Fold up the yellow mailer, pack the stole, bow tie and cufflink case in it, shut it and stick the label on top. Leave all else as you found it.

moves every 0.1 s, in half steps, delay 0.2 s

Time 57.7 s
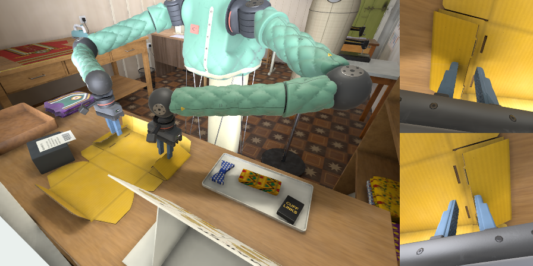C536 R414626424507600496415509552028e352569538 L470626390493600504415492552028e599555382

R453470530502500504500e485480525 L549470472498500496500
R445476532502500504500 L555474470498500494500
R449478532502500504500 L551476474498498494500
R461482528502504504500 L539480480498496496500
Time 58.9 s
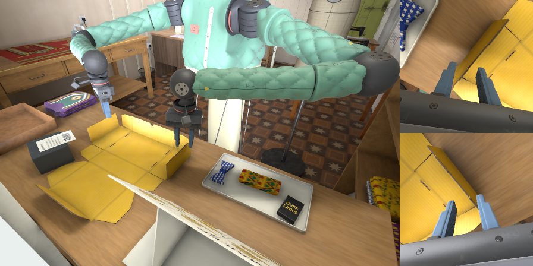C536 R404614440496600493448505585034e345563554 L488614389495600493400496506034e616548386

R533498527490564504500e510526492 L504496544492436504500
R531496527490564504500e510524490 L504496542492436504500
R533496527492564504504e511524483 L504496542492436504504
R535496526492566504500 L506496544492436506500
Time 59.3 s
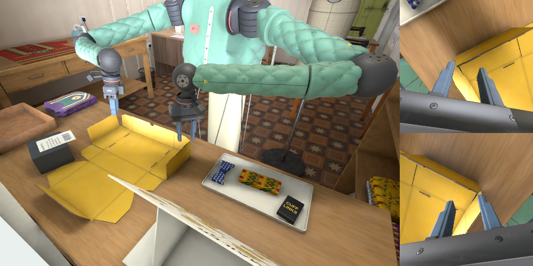C536 R411614445489599489491510599038e346567554 L489614397497599486408492461038e616549386

R535496524492562504503 L504496542492438504503
R535496524492560504500 L502496544492440504500
R525498519494546502500 L500496534494454504500
R512498509496522500500 L499496518498478502500
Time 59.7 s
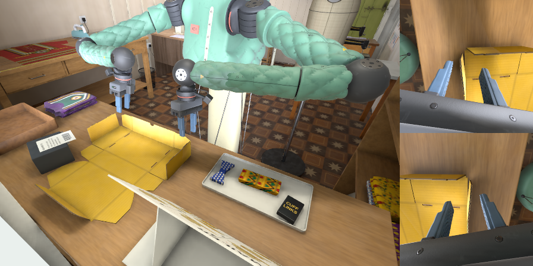C536 R418613449481598491536516592045e348572551 L490613406502598480435485425045e612552385

hold
L500498504
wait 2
R494506504 L498506504
R488516505500498502496e498500506 L494516504498498500496
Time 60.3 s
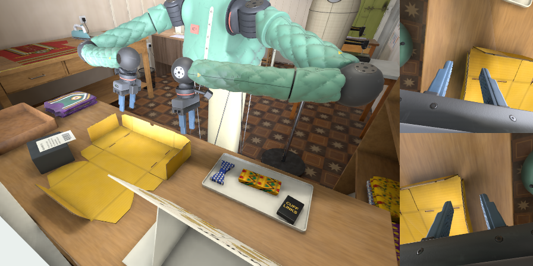C536 R421613451479597492549518585045e350576549 L490613409503598478447483417045e609555385

R486524505e498502508 L494524504
R486530503500500500488e500508510 L496530500498500500491
R490540502 L500538496500500500500
R492542500498500500485 L502542494500500500485
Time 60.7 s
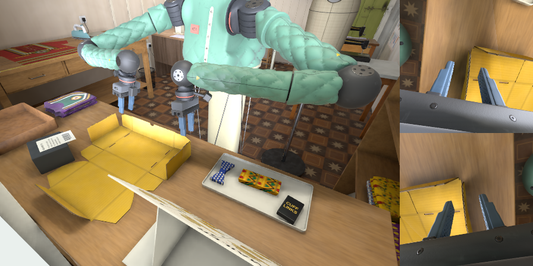C536 R419616451478597492548518586041e349576551 L490617409504597478448483416041e608557385

R494530498 L502530494
R494514498500498500482 L500514494500502500482e494502498
R494502496500494500500 L498502496500504500500
R494500496502490502500 L496500496498508498500
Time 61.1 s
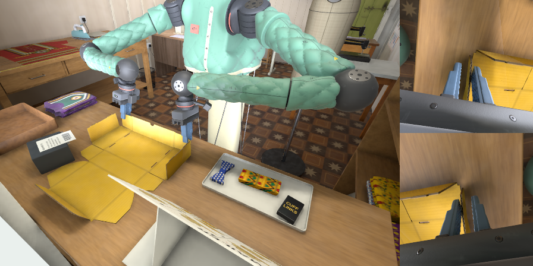C536 R417625451479597491549518585018e350579554 L490625407504597478448483416018e608560385

R491500488502480504500 L491500488498520496500
R487498481504468504500 L485498481498534494500
R485498473506456506500e495472482 L479498475498544492500
R487498469506448508500e495466478 L479496473498552490500
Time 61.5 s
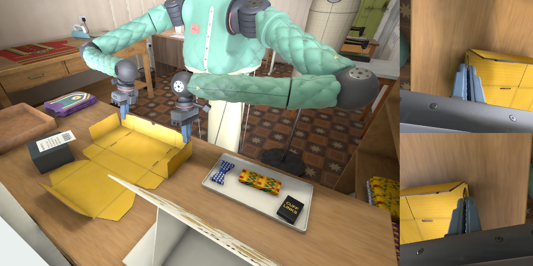C536 R416624449478597490542519589002e350578553 L489624405502597476442482420002e608558385

R494498466506444508500e497468474 L479496475498558490500
R502498466506438508500e501470470 L479496477498562490500
R508498466506436508500 L481498481498562490500
R514498465506436508500 L481498483498564490500
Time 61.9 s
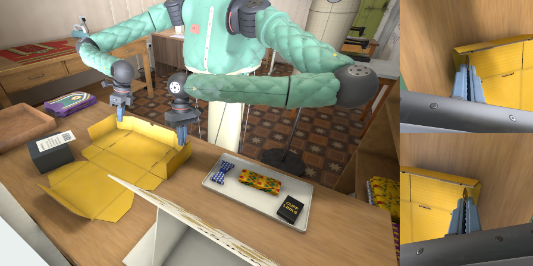C536 R413624442478597487508515599002e349571549 L484623400500597475417486446002e606556384

R518500465506438506500 L481498487498564490500e486486493
R522500465506438506500 L482500491498564490500
R527500469506436506500e508476464 L480500495496564490500
R529500471504438508500e508476466 L482500499496564492500
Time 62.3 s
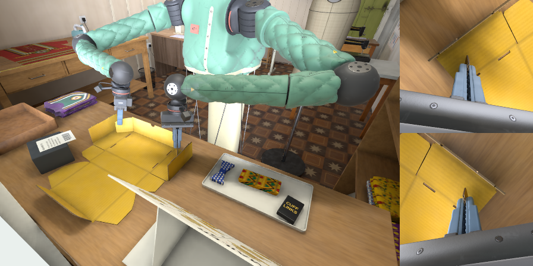C536 R416623435481597483464509593002e349566543 L480623396495597475401492487002e604553383

R533500473502438508500e510480465 L482500503496564492500
R535500476502438506500e511484467 L482500507496562492500
R535500478502438506500 L482500511494564494500
R537500482502438508500 L485500513494564494500
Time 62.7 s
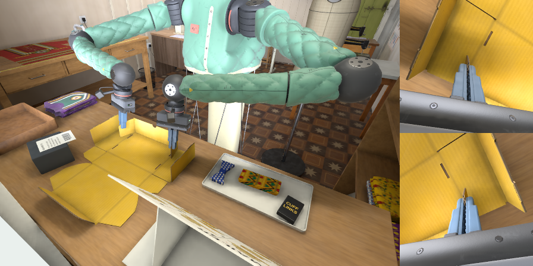C536 R421623428485597480427503568002e350561536 L476623395490597477405498532002e603550382

R537500486502438508500 L485500517494564494500
R536502490502438506500e509484476 L485502519494562494500e484492495
R534502494502438506500 L485502523496562494500e482492495
R534502498502438506500 L485502527496564494500e482494495
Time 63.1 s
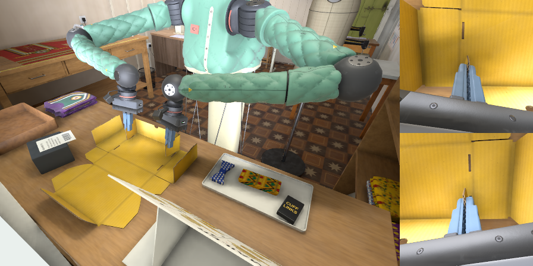C536 R429623424490597477404497529002e352557531 L472623398484597480429503570002e602549381

R532502503502438508500 L487502529496562492500e484496493
R530502509502438508500 L491502530494562492500e482494493
R529504513502438508500 L496504534494564492500
R527504515504438506500 L498504534496564492500
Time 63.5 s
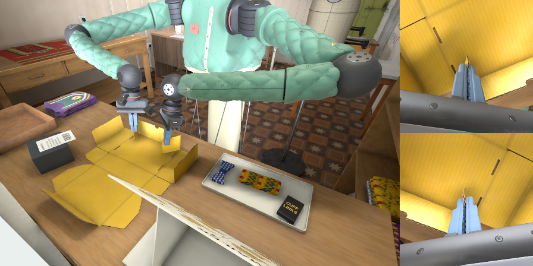C536 R435623423497597476401493484002e352552528 L469623402480597485466507594002e600547381

R523504517504446506500 L501504530496556492500
R517504513504458506500 L503504522496542494500
R510502510502476504500 L503502514498524496500
hold
